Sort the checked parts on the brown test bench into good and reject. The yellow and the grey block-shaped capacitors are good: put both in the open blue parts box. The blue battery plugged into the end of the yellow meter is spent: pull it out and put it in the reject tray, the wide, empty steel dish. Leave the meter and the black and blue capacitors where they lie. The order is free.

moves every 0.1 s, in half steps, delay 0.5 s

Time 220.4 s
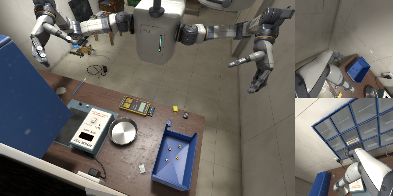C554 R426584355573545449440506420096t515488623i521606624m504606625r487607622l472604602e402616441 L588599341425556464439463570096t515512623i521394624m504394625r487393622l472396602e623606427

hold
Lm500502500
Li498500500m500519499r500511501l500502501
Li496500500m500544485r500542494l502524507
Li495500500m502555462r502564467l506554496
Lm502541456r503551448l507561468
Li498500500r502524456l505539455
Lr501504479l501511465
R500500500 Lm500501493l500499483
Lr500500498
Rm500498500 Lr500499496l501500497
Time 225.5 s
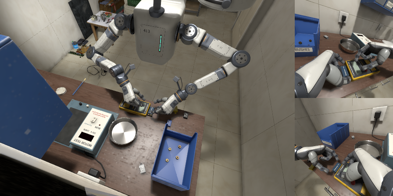C554 R496675363570572496494500400013t515527624i515566626m506544574r490540566l479539560e419655439 L513680358426563525532500595032t515485624i515421625m506457575r490460566l479461559e613622391

R502508493 L495512495
R503508495 L495510497
R501508496 L497508497
R501508496 L499510496
R503508495 L497510497
R503508497 L497510497
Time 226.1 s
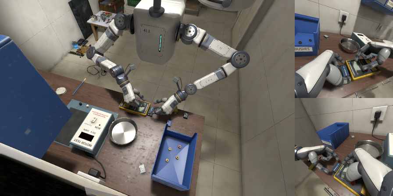C554 R496676362570572496494500400013t515527624i515566626m506544574r490540566l479539560e420655439 L513681357426563525532500595032t515485624i515421625m506457575r490460566l479461559e612623390

R503508497 L498512499
R503508495 L499512498
R503510495 L500510500
R501508496 L500510500
L498510501
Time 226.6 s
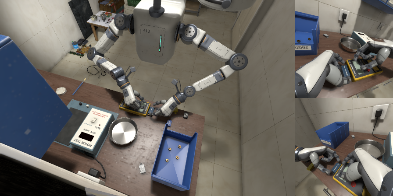C554 R497679361570572496494500400013t515527624i515566626m506544574r490540566l479539560e421656438 L512684356426563525532500595032t515485624i515421625m506457575r490460566l479461559e611626389

L500512500
L500512500
R500500500 L500498500
hold
hold
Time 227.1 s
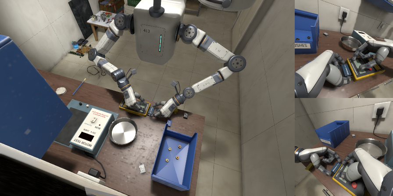C554 R498681360570572496494500400013t515527624i515566626m506544574r490540566l479539560e422657438 L512687356426563525532500595032t515485624i515421625m506457575r490460566l479461559e611628389

hold
Li499500501
hold
R500502500 Lt500494500i500505500
R500506500
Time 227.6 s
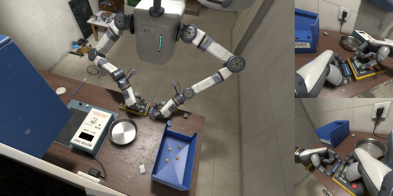C554 R498681360570572496494500400013t515527624i515566626m506544574r490540566l479539560e422657438 L512688356426563525532500595032t515486624i515421625m506457575r490460566l479461559e610629389

R500510500 Li500506500
R500512500500498500500 Lt500499500i500502500
R500512500 Lt501479495i502522495m500500498r500500498l500500499
R499510498 Lt504461486i505539485m500500497r500500497l501500497
R500508500 Lt506451478i507548477m500500497
R501508502 Lm500500497r500500497l501499497
Lt504453479i506550475m500500497r500500497l501500498
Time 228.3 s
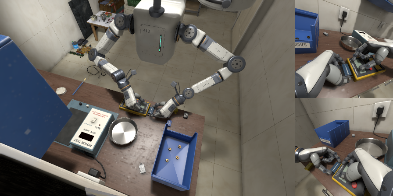C554 R498682360570572496494500400013t515527624i515566626m506544574r490540566l479539560e422657438 L511687356426563525532500595028t515483625i515423626m506457575r490460566l479461559e610629389

R501508502t499499500 L499498498t503457480i507553474m500500497l500500498
Rt498498500 L501496498500498500500t503458481m500500497r500500497l500500498
L501492498
R499508502 L501488498m501500497r500499497l500499498
Rt497498501 L499486498
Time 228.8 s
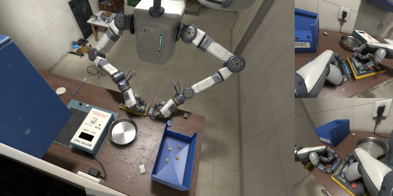C554 R498684360570571496495499400012t516528624i515567626m506544574r490540566l479539560e422658438 L511687356426563525532500595022t517476623i516421626m506457571r490460562l479460556e610629389

L501486498t505459480i507547478m500500497r500499498l500499498
Ri499499499 L500482500
Rt496498500 L500480500
Rt496497500 L500480500t505469487i506544483m500499498r499499498l500499499
L500478500t503477492i504538487m500499498l500499498
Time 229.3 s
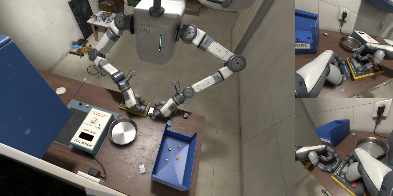C554 R498684360570571496495499400013t516528624i515567626m506544574r490540566l479539560e422658438 L511686356426563525532499595017t515473623i515425624m506456567r490460559l479460553e611628389

Ri500501500 L500480500t502485496i503530492m500499498
Rt495497500 L500486500t502487497i501526493m500499499r500499499
Ri500501501 L500492500t504484495r500498500
Rt494496500 Lt504481494i500522494l500500501
Lm500500501
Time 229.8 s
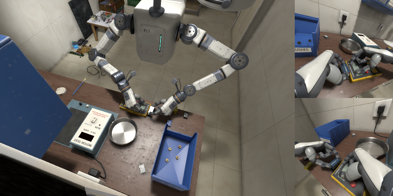C554 R498684360570571496495500400012t517528624i515566625m506544574r490540566l479539560e422658438 L512681356426563524531500595016t515471622i515424625m506456563r490458556l478458551e612624389

Li502521494
R499502502i499501500 L498496499
R495482504 L489478491
R485456506t495497500 L473460478499498498500t500482495i504522494
R464428512499500498500t500500501 L444460457498488494500
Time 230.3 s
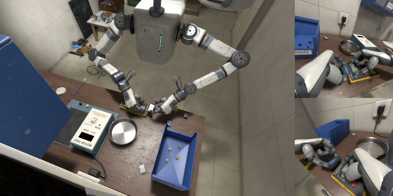C554 R498684360570571496495500400013t516527624i515566625m506544574r490540566l479539560e422658438 L512678356426563524531500595019t516475623i515427625m506455562r490457555l478458550e612622389

R441414519498500494500t503502500 L416470438502476491500
R426414525499500490500t504503500 L403480430503468495500t500479494i503525493e409532420
R422418526500500485500 L401486428502462493500t502474491i504530490
R420422527500498485500 L402488426497460476500t502470489i504534487
R418426527500498485500 L403492430497464459500t503465486i505538484
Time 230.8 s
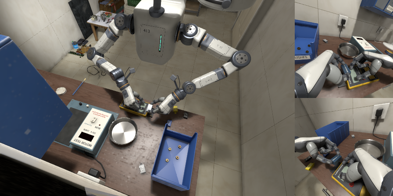C554 R495677361570571496495500400016t511524624i515567625m506544574r490540566l479539560e420656438 L507673352426564523529499596019t517474623i515427625m506455563r490456556l478458551e611620387

R422430526500500485500 L410496438498472463500t504461483i508542481
R430438524501500487500 L425506448497480476500t505457479i509546477e374486473
R445452520500498492500 L454520463499488488500t505458479
R461464515500498494500 L478528479
R483482507 L493522491t504463481i509550475
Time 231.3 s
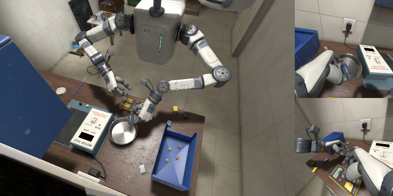C554 R475654367577564495494500400014t515527624i515567625m506544574r490540566l479539560e406637450 L482669332433574502498496600018t516474623i514427625m506455563r490456556l478458551e585626366

R496494501 Lt502468486i508549478
L500500500498500501500t501476491i507543484m500500499r500500499l500500499
R500500500 Lt499484495i505536489m500499498r500499498l500499499
Lt499490498i504528493
L500504500t499485496i504525494m501500500r499500500l501500500
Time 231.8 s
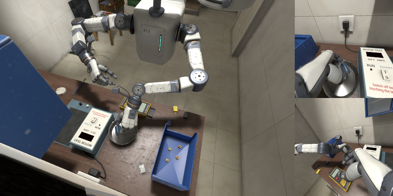C554 R460640372582558495494500400014t515527624i515567625m506544574r490540566l479539560e402623463 L468673322446584494485497599015t517469622i514423625m506455563r490456556l478458551e558625359

L500516500t500481494i503521494m500501501r500501501
L500530500
L500540500
L500542500
L500534500
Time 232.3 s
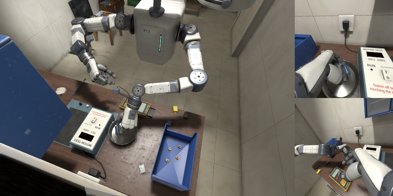C554 R459640373582557496495500400014t515527624i515567625m506544574r490540566l479539560e402622463 L468673322445584494485498599020t515476624i515428625m506454561r490456554l477457550e558626359

L500524500t501486497i502515496l500500501
Lt500496499i500504499l500500501
Lt500501500i500498500l500500499
Lt500503500i500496501l500500499
Lt500505500i499493501m500500501l501500500
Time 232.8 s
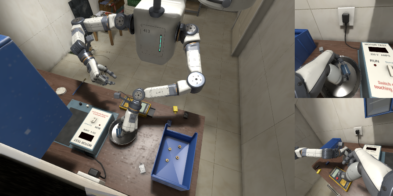C554 R459640373582557496494500400014t515527624i515567625m506544574r490540566l479539560e402622463 L468682322445583493485498599019t514475623i515427625m506455562r490457555l478458550e557630360

Lt500513500i499486500m500501505r500501502l501502503
L501512502t501511501i499485500m500501506r500502506l500501504
Lt501507501i500489500m500500506r500502504l501502507
Li500495500m500500506r500502506l500500504
Li500503500m500500506r500501505l500500502
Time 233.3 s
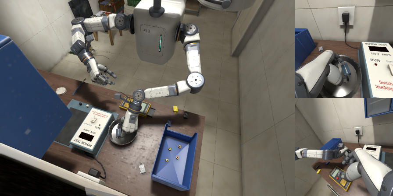C554 R459640373582557496494500400014t515527624i515567625m506544574r490540566l479539560e402622463 L468683322445583492485499599022t514478624i516428625m506455562r490457556l478458550e557632360

Li500506500l500500502
hold
Li500503500r500500502
Lr500500501l500500501
hold
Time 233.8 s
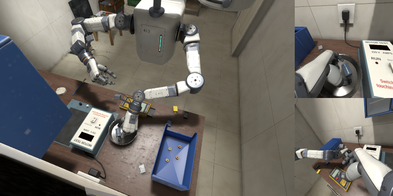C554 R459640373582557496495500400014t515527624i515567625m506544574r490540566l479539560e402622463 L468684322445584493485498599042t515490625i515410625m506456571r490460562l478460556e556632361

L500494500t500497500i500505500l501501501e497490497
L501472498l501501501e502478493
L506446492499502496500t500497500i500505500e506466490
L519428472492514488500t500497500i500503500e520450488
L531428454483528478500t500497500
L540446443474538474500i500504500
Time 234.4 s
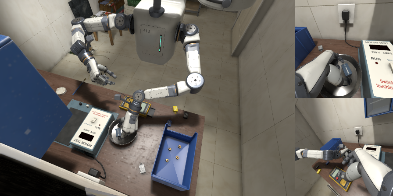C554 R459640373582557496494500400014t515527624i515567625m506544574r490540566l479539560e402622463 L468684322445584494485498599038t515490625i515417625m506456574r490460566l478460558e556632361

L542468442467542472500t501488498i501514498m500501498r500500498l500500498
L538484450462540467500t500495499i500505499m500501500r500500499l501500500
L530492458461536463500t500501500i500496500m500500501r500500501l500500501
L524496466461530457500r500500501e495470497
L520500469466526452500
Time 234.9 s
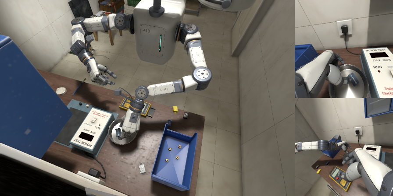C554 R459640373582557496495500400014t515527624i515567625m506544574r490540566l479539560e402622463 L473669315454589493500508600031t515485625i515423625m506456574r490460566l479461559e560621358

L519500470473526447500
L521502465479526446500
L526508459485532446500
L531516454492538448500
L537526448493542452500
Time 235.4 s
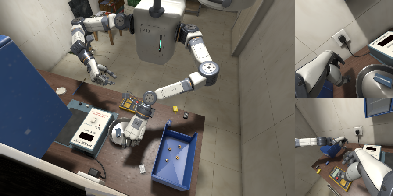C554 R459640373582557496494500400014t515527624i515567625m506544574r490540566l479539560e402622463 L483666303482595473540532586027t515483624i515424625m506456574r490460566l479461560e565613358

L541538445492542458500
L536556450491534469500
L528566461492524479500
L516558477495512489500e480532502
L509542487
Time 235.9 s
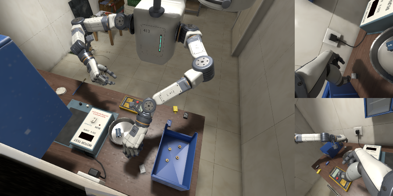C554 R459640373582557496495500400014t515527624i515567625m506544574r490540566l479539560e402622463 L492668291517589458576515563028t515483624i515423625m506456574r490460566l479461560e558606357

L501522496
hold
hold
hold
L498502501
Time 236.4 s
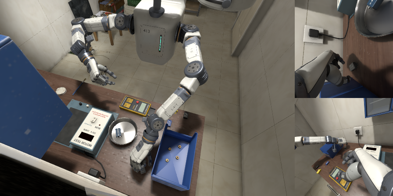C554 R459640373582557496494500400014t515527624i515567625m506544574r490540566l479539560e402622463 L499682281525582449590500544028t515483624i515423625m506456574r490460566l479461560e553613357

L496506501
L494508502
L494510502
L494510502
L495510504
L496510501
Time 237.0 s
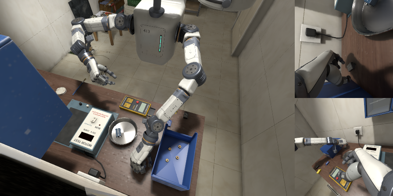C554 R459640373582557496495500400014t515527624i515567625m506544574r490540566l479539560e402623463 L499685280525582449590500544028t515483624i515423625m506456574r490460566l479461560e551615357

L498512501
L500512500
L500510500
L500510500
L500510500e503514503
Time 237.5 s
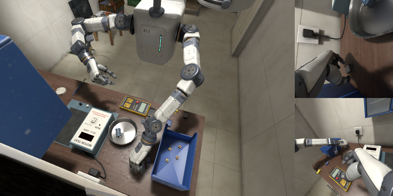C554 R459640373582557496495500400014t515527624i515567625m506544574r490540566l479539560e402623463 L498687281525582449590500544028t515483624i515423625m506456574r490460566l479461560e550616358

L500512500e503518503
L502500499e500496500
Lt501499500i500499501e498488499
hold
hold
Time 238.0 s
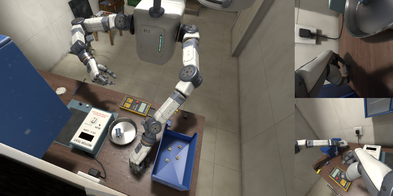C554 R459640373582557496495500400014t515527624i515567625m506544574r490540566l479539560e402623463 L498690281525582449590500544029t515484624i515423625m506456574r490460566l479461560e549619358

hold
hold
L500498500t500497500i500505499
Lt501492499i501509498m500500498r500499498l500500498
L500498500t501486498i502515497m500500497r500500497l501500497
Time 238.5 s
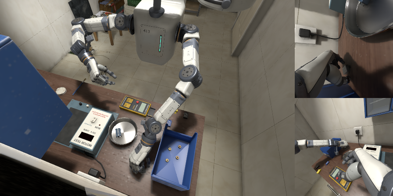C554 R459640373582557496494500400014t515527624i515567625m506544574r490540566l479539560e402623463 L498690281525582449590500544029t515483624i515423626m506456574r490460566l479461560e549619358

L500498500t501480496i502519496m500500497r500500497
Lt499500501i499499502m500500502r500500502l500500501
Li499495502
Lt500497499i500504499m500500501r500500501l500500501
Lt501483496i502517495m500500497r500500497l501500497
Lt502480494i503519494l501500497
Lt500499500i500500501m500500502r500500501l500500501
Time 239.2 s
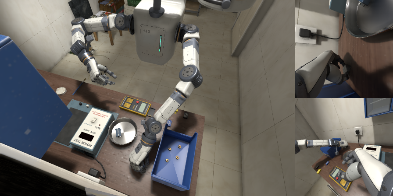C554 R459640373582557496495500400014t515527624i515567625m506544574r490540566l479539560e402623463 L498690281525582449590500544010t516471623i516436623m506456571r490460563l479461557e549619358

Lt501493498i501507498m500500501r500500501l500500501
Lt501486496i502515495m500500497r500499498l500499499
Lt501484495i502517494m500500497r500500497
Lt501483495i502517494m500500497r500500497l501499498
Li502516495m500500497r500500497l500499498
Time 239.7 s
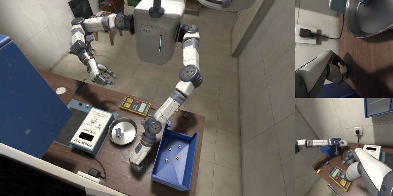C554 R459640373582557496494500400014t515527624i515567625m506544574r490540566l479539560e402623463 L498690281525582449590500544009t515470623i516436624m506456571r490460563l479461556e549618358

Lt502483495l500500498
Lm500500497r500500497l500500498
Li503517494m500500497r499499497l500499498
L500496500
L501472502
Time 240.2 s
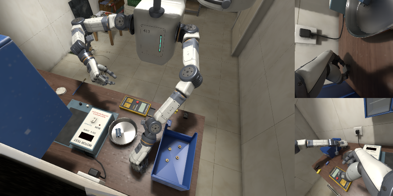C554 R459640373582557496495500400014t515527624i515567625m506544574r490540566l479539560e402623463 L498690281525582449590500544009t515470623i515436624m507456569r491460561l479460555e549618358

L504442501m500499498r500499499l500500498
L509410502498492501500
L516390506498484501500
L519378509491474498500e524420506
L522380511486466496500e509422510
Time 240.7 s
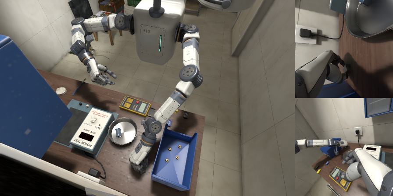C554 R459640373582557496495500400014t515527624i515567625m506544574r490540566l479539560e402623463 L498689281525582449590500544008t515470623i516436625m507456564r490459557l478458552e549618358

L528378511484460494500e504430513
L537386514489456497500e502438516
L560406522502454508500e526446518
L583432529517454522500e555460518
L599488533526458532500e579488515
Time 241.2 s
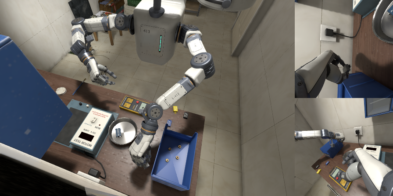C554 R459640373582557496495500400014t515527624i515567625m506544574r490540566l479539560e402623463 L501665282531580449584502554009t515470623i516436625m507455563r490458556l478459551e557603358

L597538533526462534500
L578570526520468526500
L554580516511476516500
L530570504506488507500
L515550496502494501500
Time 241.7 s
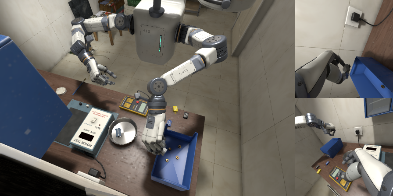C554 R459640373582557496495500400014t515527624i515567625m506544574r490540566l479539560e402623463 L518637289543584467553506585009t515470623i516436625m507455563r490458556l478459551e564587362

L505526496
hold
L500500500
hold
L501502498
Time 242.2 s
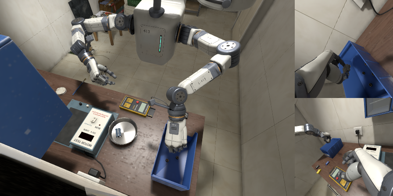C554 R459640373582557496494500400014t515527624i515567625m506544574r490540566l479539560e402623463 L533654295533593486533502595009t515470623i516436625m507455563r490458556l478459551e579593364

L502518491
L501538481e485512492
L502558470
L504572463
L506582461500502500500
L506578461
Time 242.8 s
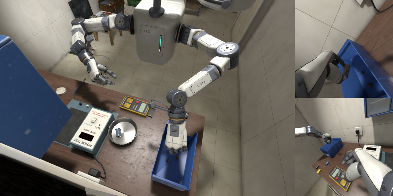C554 R459640373582557496495500400014t515527624i515567625m506544574r490540566l479539560e402623463 L534657294533593486532503595009t515470623i516436625m507455563r490458556l478459551e579595363

L505570465
L502558470
L500542477
L500530485t501488497i502513496r500499499e476518496
L502514491t500496499i500504499r500499500
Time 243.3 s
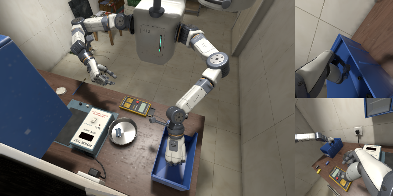C554 R459640373582557496494500400014t515527624i515567625m506544574r490540566l479539560e402622463 L535675285533593487532502595009t515470623i516436625m507455563r490458556l478459551e572604360

L501502496t500501500i500499500r500501500
Lt500503500i500497500r500501500
Lt500505500i500495500
Lt500508500i500493500m500501505r500501504l501502502
Li500495501m500502507l501502505
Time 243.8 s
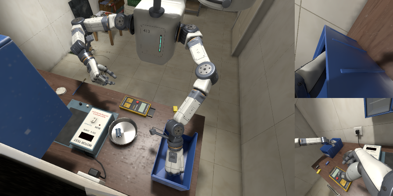C554 R459640373582557496494500400014t515527624i515567625m506544574r490540566l479539560e402622463 L536688279533593487532502595009t515470624i516436625m507455563r490457556l478459551e564614358

Lt500504501m500502508r500501508l500501504
Lm500500506l500501506
Li499500500m500499504
Lm500499503r500500502l501500504
hold
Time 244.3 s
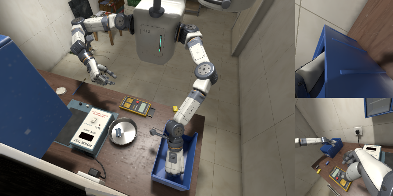C554 R459640373582557496494500400014t515527624i515567625m506544574r490540566l479539560e402623463 L536688279533593487532502595019t515477624i516429625m507456565r490459558l479460552e564614358

Lr500500501
L501498502
L498484509
L499468517
L499450525
L496438530
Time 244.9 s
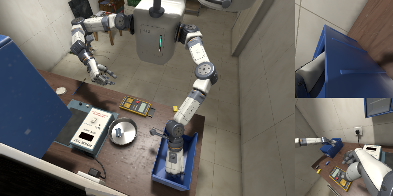C554 R459640373582557496495500400014t515527624i515567625m506544574r490540566l479539560e402623463 L536688279533593487532502595022t515480625i515428626m507457574r490460565l479461559e564614358

L495434533
L496438530
L499462519
hold
hold
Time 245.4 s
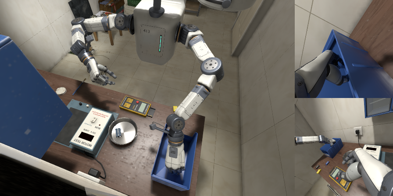C554 R459640373582557496495500400014t515527624i515567625m506544574r490540566l479539560e402623463 L535679283533593486532503595022t515480625i515428626m507457574r490460566l479461560e569609358

hold
L500498500
R500490500e500490500 L500490500e496484501
R500474500e500476500 L500474500e498468501
R500460500e500462500 L500460500e500458500
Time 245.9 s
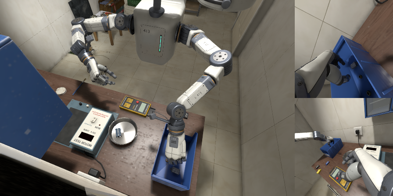C554 R459640373582557496495500400014t515527624i515567625m506544574r490540566l479539560e402623463 L534669288533593486532502595022t515480625i515428626m507457574r490460566l479461560e575602360

R500450500e500454500 L500450500e502454499
R500448500e499454498 L500448500e500452500
R500452500e500456500 L500452500e500456500
R500458500e500458500 L500458500e500458500
R500464500e500458500 L500466500e498460499
R500480500e501468502 L500480500e498470499
